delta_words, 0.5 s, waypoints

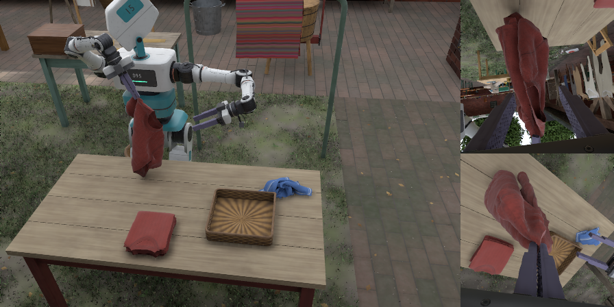R -443 832 1546, 40 91 -14, 89 -34 30, 3. L -186 968 1520, -94 35 -3, 3 0 -100, 70. Base. Camera 2106, -2 60 80, 100 3 0

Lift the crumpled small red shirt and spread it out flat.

R left 1 down 5 away 7 tipaway 9 cw 19 open 2 L left 4 up 14 away 1 cw 1 B500500500
